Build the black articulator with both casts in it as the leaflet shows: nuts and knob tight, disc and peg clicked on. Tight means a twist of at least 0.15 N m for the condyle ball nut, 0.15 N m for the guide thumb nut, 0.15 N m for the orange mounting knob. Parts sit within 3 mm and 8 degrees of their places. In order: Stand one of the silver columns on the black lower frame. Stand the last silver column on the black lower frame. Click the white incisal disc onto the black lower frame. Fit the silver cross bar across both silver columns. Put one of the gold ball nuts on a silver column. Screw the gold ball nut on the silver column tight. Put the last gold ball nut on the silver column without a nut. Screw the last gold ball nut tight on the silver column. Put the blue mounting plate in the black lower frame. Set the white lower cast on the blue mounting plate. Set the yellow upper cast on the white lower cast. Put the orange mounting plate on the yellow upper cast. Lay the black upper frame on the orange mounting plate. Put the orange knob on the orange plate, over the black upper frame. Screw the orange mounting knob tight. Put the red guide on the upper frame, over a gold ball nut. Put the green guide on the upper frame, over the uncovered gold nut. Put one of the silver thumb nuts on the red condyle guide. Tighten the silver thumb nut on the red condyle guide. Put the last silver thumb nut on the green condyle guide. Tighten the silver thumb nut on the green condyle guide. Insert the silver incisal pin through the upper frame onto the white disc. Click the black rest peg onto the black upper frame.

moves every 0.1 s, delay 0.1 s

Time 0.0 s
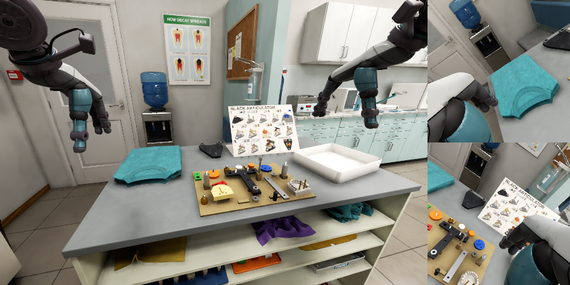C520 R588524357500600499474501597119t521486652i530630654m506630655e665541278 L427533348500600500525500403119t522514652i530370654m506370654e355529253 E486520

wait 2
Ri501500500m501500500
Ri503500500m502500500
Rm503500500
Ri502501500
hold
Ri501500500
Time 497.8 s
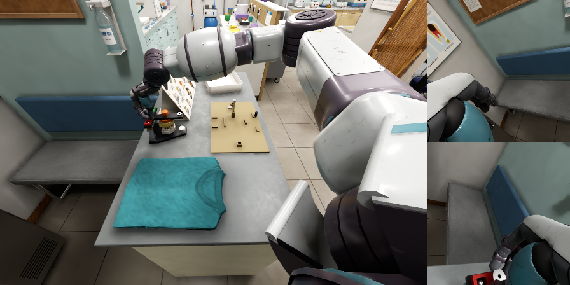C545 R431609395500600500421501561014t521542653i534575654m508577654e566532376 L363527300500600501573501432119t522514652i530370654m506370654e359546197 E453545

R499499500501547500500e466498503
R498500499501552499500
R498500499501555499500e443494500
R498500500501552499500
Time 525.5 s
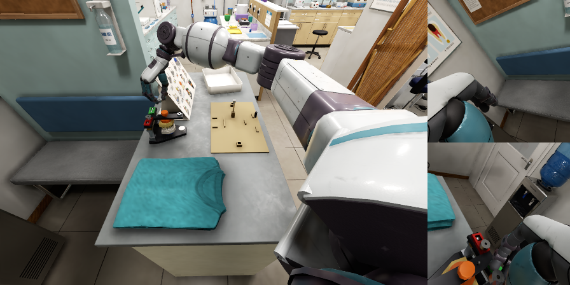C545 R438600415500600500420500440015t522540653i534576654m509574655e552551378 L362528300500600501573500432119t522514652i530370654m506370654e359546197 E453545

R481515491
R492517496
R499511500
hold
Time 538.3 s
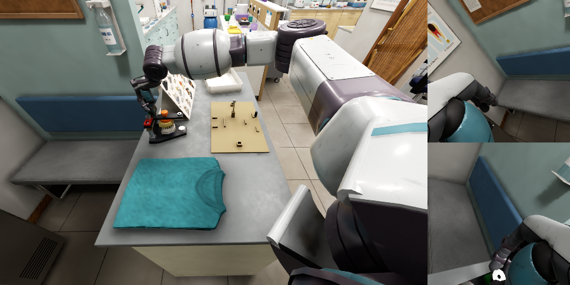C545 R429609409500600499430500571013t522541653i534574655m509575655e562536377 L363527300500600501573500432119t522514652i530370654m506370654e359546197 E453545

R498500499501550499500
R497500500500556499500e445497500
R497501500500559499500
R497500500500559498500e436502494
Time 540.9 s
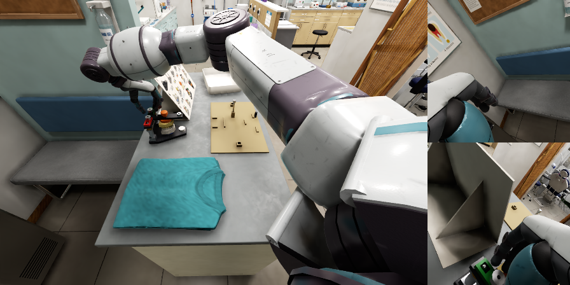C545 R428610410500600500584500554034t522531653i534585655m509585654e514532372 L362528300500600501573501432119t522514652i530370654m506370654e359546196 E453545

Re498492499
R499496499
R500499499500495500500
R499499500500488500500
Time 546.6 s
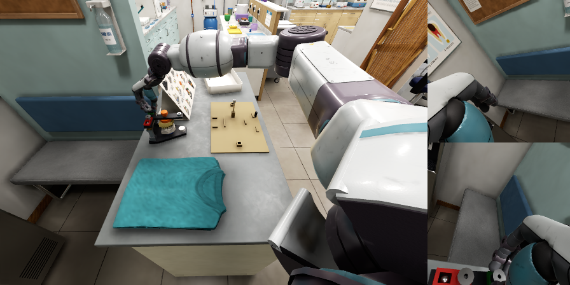C545 R429610410501600499409501542013t520541653i534573655m509575654e564539377 L362528300500600501573500432119t522514652i530370654m506370654e359546197 E453545

R499501499501538501500e484497502
R498499499501541500500
R498499499501544500500e467496502
R497499500501550499500
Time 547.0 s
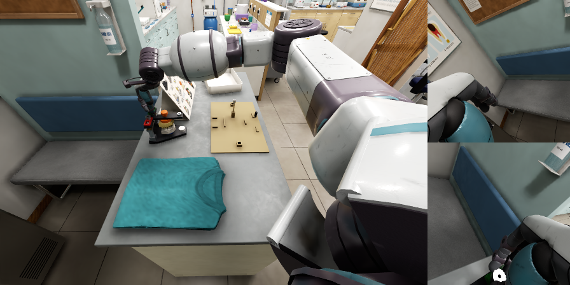C545 R429610409500600499442501582013t521541653i534573655m509575654e559536377 L362527300500600501573500432119t522514652i530370654m506370654e359546197 E453545

R498499500501556499500e445496499
R497500500501559499500
R497500500501559498500e435502493
R498500500500559498500
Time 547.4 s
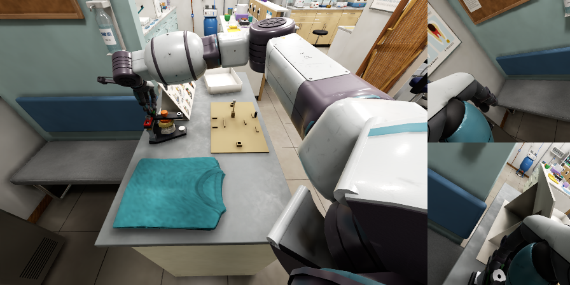C545 R428610410498600499513501599013t521541653i534573655m509575654e540537377 L362528300500600501573501432119t522514652i530370654m506370654e359546197 E453545

R498500499500555498500e440498488
R499501499500544498500e450489488
R499500499500530497500e463485489
R499500499499516498500
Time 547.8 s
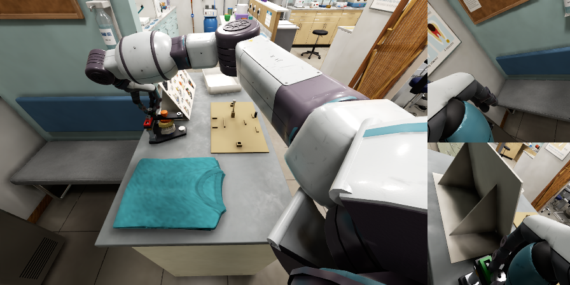C546 R428610410499600500576501565013t520541653i534573655m509575654e519536373 L362528300500600501573500432119t522514652i530370654m506370654e359546197 E453545

hold
R500500500
hold
R500500500500500500500t504513496i498492497m500494498
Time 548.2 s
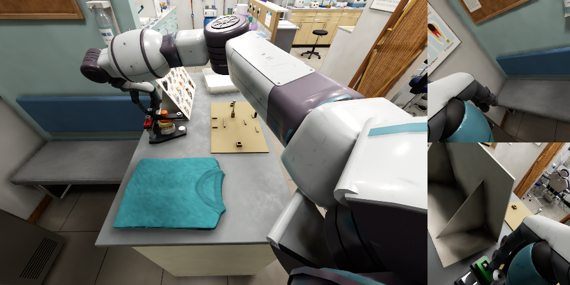C545 R428610410500600500584500554013t520541653i534573655m509575654e514535372 L362528300500600501573500432119t522514652i530370654m506370654e359547196 E453545

Rt502506499i499497499m500498499e499496500
R500499500t500499500i500501500m500500499e499491499
R500498500m500501500e499488498
R500497500i500501500e499489498
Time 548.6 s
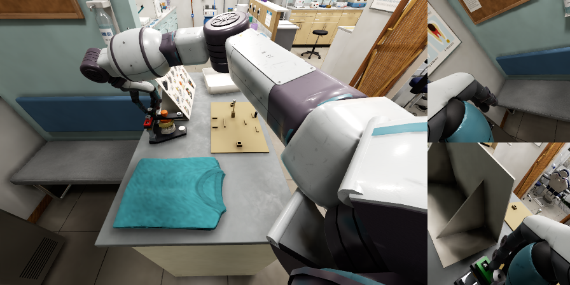C545 R428610410500600500584500554015t520540653i535574655m509576654e513533372 L362528300500600501573500432119t522514652i530370654m506370654e359546197 E453545

R500497500t500499500m500501500
R501497500t500498500i500502500m500502500
R500497500500494500500t500494500i500507500m500506500
R500499499500487501500t501492500i499511499m500508500
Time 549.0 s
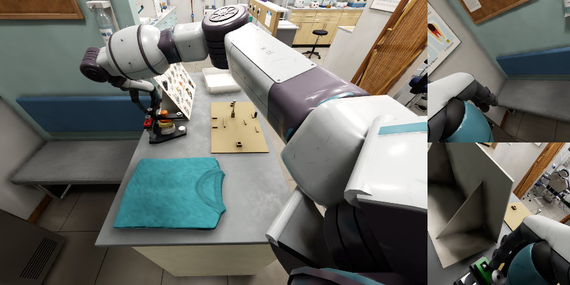C545 R428609410500600500584500554018t520538653i535576655m509578654e513530371 L362528300500600501573500432119t522514652i530370654m506370654e359546197 E453545

R501500499500477500500t501495500i499507500m500505500
R501500500500468500500e529488506
R501499500500458500500
R501499500500451501500
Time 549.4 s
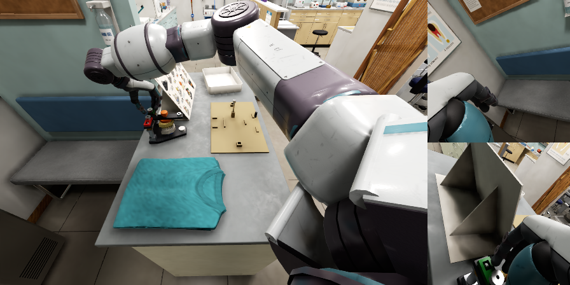C545 R428609410501600500565500576033t521532653i534585655m509585654e520528373 L362528300500600501573500432119t522514652i530370654m506370654e359547196 E453545

R502501499500447501500
R502500500500445501500
R502500500500444501500
R502500500500445501500e557505502
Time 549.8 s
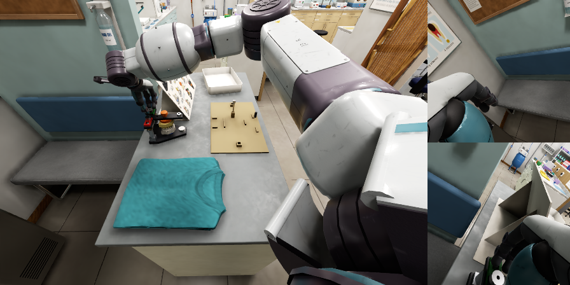C545 R428609409502600500499500600033t521531653i534585655m509585654e540527376 L362528300500600501573501432119t522514652i530370654m506370654e359547196 E453545

R502500500499450502500
R501499501499456502500
R501499501499460502500e525505499
R501500501499464501500
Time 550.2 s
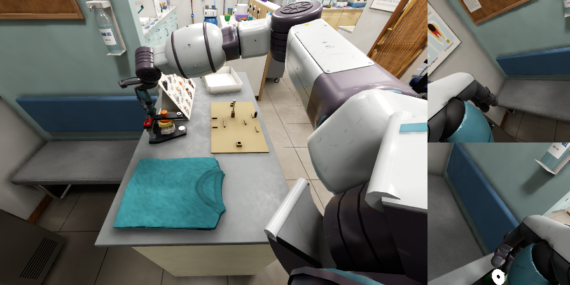C545 R429609409502600501435501576033t521531653i534585655m509585654e558529377 L362528300500600501573501432119t522514652i530370654m506370654e359546197 E453545

R501500502499467501500
R500500502499469501500
R500499502499469501500
R501500502499470501500
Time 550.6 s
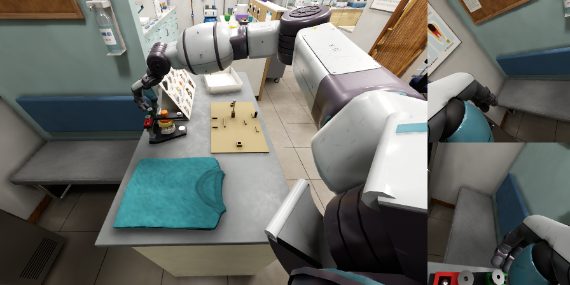C545 R429609409501600501407500537033t521531653i534585655m509585654e563531377 L362527300500600501573501432119t522514652i530370654m506370654e359546197 E453545

R500500502499470501500e495531502
R500501501498469500500e489539502
R501501501498465499500e480545501
R500501502499460499500e468546500
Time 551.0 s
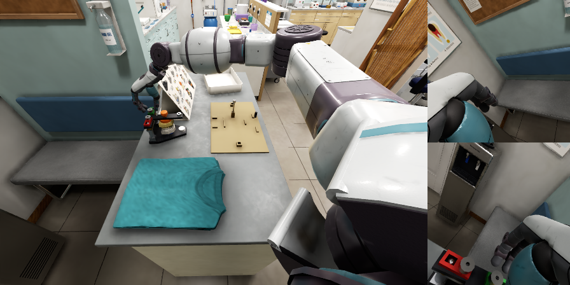C545 R429609410500600501400500494033t521532653i534585655m509585654e561542377 L362528300500600501573501432119t522514652i530370654m506370654e359546197 E453545

R500501501499459499500e461540498
R500503500499464499500
R499501500499474499500
R499499499499486499500
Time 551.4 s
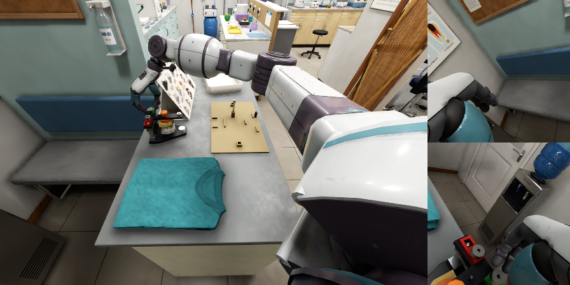C546 R429609410499600501417500444033t521532653i534585655m509585654e548556377 L362528300500600501573501432119t522514652i530370654m506370654e359546196 E453545

R500500499
hold
hold
R500503500
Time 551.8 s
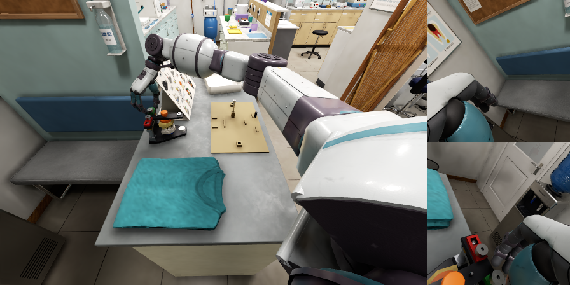C545 R429609410500600500425500434033t521532653i534585655m509585654e543557377 L362528300500600501573501432119t522514652i530370654m506370654e359546197 E453545

R499505500500500499500t500502500i500497499m500499500
Rt500505500i500494499m500496500
Ri500495500m500496500
Rt500504500i500497500m500496500
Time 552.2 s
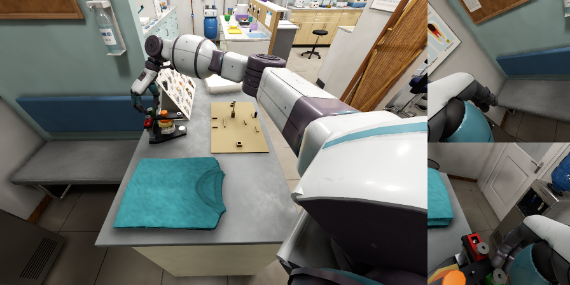C545 R429610410500600500425500434029t521533653i534582654m509583654e543557377 L362528300500600501573500432119t522514652i530370654m506370654e359546196 E453545

Rt500503500i500496500m500496500
Rt500503500i500496500m500496500
Rt500503500i500496500m500501500
Rt500503500i500496500m500501500
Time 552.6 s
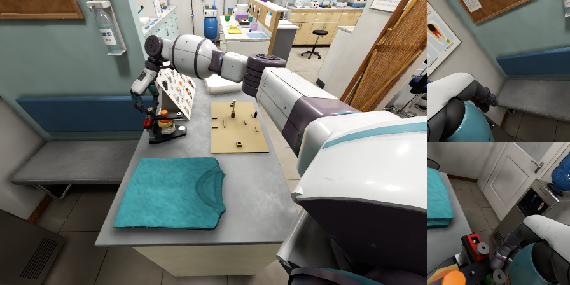C545 R429610410500600500425500434019t521538653i534577654m509579654e542557377 L362528300500600501573501432119t522514652i530370654m506370654e359546197 E453545

Rt500499500i500498500
Rt501505499i499498499m500496499
Rt501510497i499496498m500494498
Rt501513497i499495498m500493498
R500500500500502500500t501511497m500495498
R500500500500511500500t501511497i499494499m500494498
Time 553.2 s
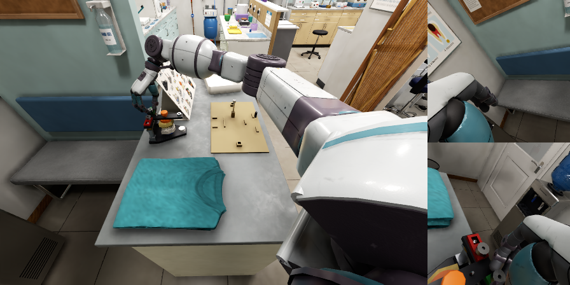C545 R429610410501600500425500434015t522541653i534575654m509577654e543557377 L362528300500600501573501432119t522514652i530370654m506370654e359546197 E453545

R500500500500523500500e527495501
R500499500500533501500e538483502
R500499499500538501500t502513496i499494498e539468502
R500500499500539501500t502515495i499493497m499493497e535466501
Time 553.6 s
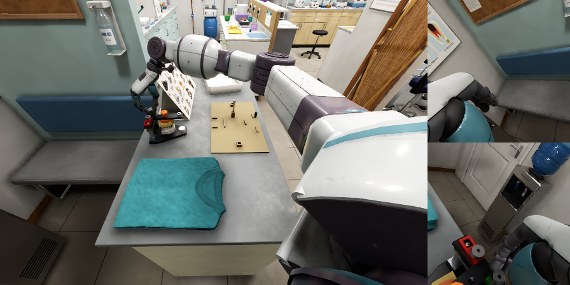C545 R428610410501600500410501457014t521541653i534574655m509577654e551555377 L362528300500600501573501432119t522514652i530370654m506370654e359546196 E453545

R500499499501537501500t503516495i498492497m499492497
R500500499501535501500
R499499499501534501500
R500499499501534501500e508486499
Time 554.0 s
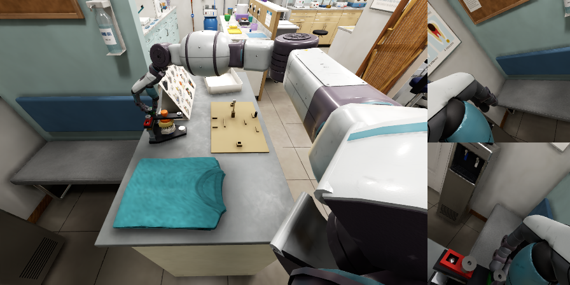C545 R429610410502600500400502508013t521541652i533574654m509576654e562544377 L362527300500600501573501432119t522514652i530370654m506370654e359546197 E453545

R500499499501533501500e503483499
R499499499501533501500
R499499499501534500500e490491501
R498500500501537500500
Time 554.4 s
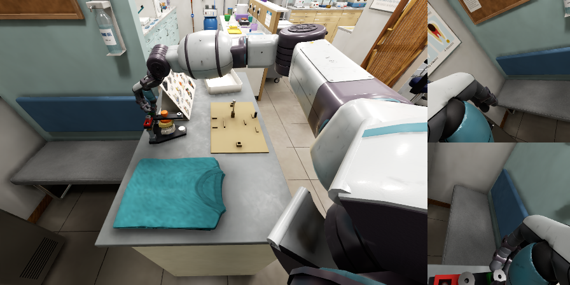C545 R429611409501600499415501552013t521541652i533574654m508576654e564539377 L362528300500600501573501432119t522514652i530370654m506370654e359547196 E453545

R498499500501540500500e476495502
R498499500501545500500
R498499500501551499500e456494501
R498499500501556499500
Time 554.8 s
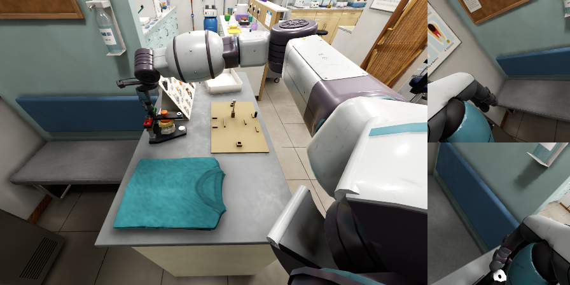C545 R428610409500600499455501589013t521541652i533574654m508576654e556537377 L362527300500600501573501432119t522514652i530370654m506370654e359546197 E453545

R498499500501559498500e438497496
R498500500501559498500
R498500500501559498500e435507491
R499502499500555498500e440501489
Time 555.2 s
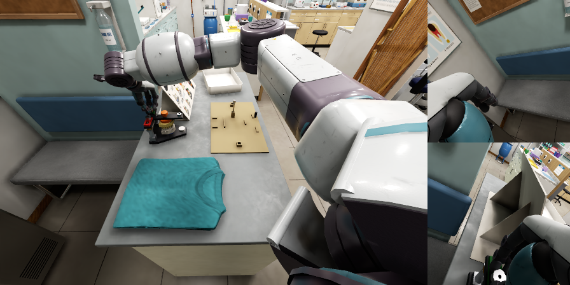C545 R428611410498600499532501595014t521541652i533574654m508576654e534537377 L362528300500600501573501432119t522514652i530370654m506370654e359546197 E453545

R499500499500544498500e450489488
R499499499500530498500e464484489
R500500499500516498500
hold
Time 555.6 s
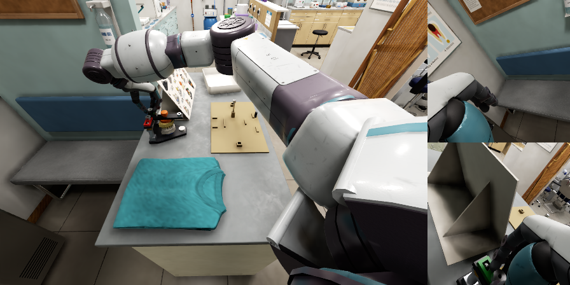C546 R428611410499600500581501558013t521542652i533574654m508576654e516535372 L362528300500600501573501432119t522514652i530370654m506370654e359546196 E453545

hold
R500500500500500500500
hold
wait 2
Rm500493497
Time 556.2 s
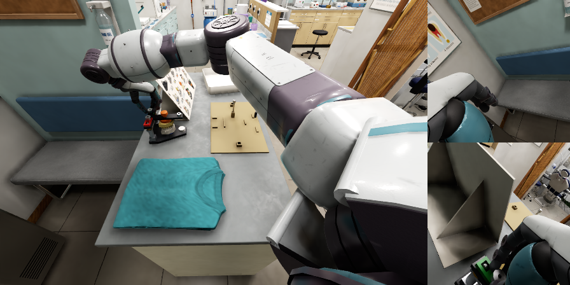C545 R428611410500600500584500554013t521542652i533574654m508576654e514535372 L362528300500600501573501432119t522514652i530370654m506370654e359547196 E453545

Rt501507498i499496499m500497499
R500499500t500499500i500501500m500499500e499494499
Rm500501500e498493499
Ri500501500
Rt501500500m500501500
Rt500499500i500501500m500502500
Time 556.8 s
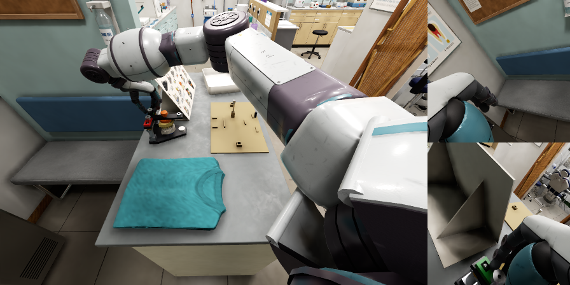C545 R427611410500600500584500554017t521540653i534576654m509578654e513533372 L362528300500600501573500432119t522514652i530370654m506370654e359547197 E453545

Rt500494500i500506500m500506500
Rt500492500i500509500m500508500
Rm500505500
Ri500503500m500501500
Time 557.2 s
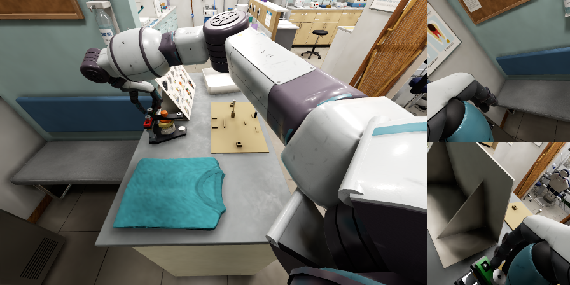C545 R427610410500600500584500554031t521533653i534583654m509585654e513533372 L362528300500600501573501432119t522514652i530370654m506370654e359547196 E453545

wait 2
R501499499
R501498499e499492499
R501497499499500500500
R500496500
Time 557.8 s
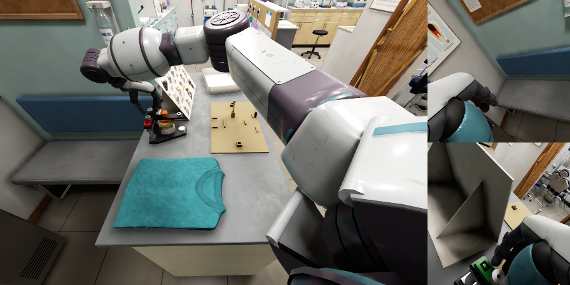C546 R428610409500600500584500554033t521532653i534585654m509585654e514532372 L362528300500600501573500432119t522514652i530370654m506370654e359547196 E453545

R500498500500495500500
R500499500500488500500
R501500500500479500500
R501500499500470500500e525489506
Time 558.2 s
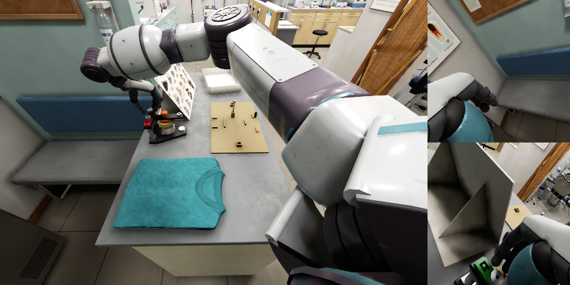C545 R428609409500600500580500560033t521532653i534585654m509585654e515530372 L362528300500600501573500432119t522514652i530370654m506370654e359547196 E453545

R501500499500461500500
R501499499500452501500
R502500500499447501500
R502499500500445501500
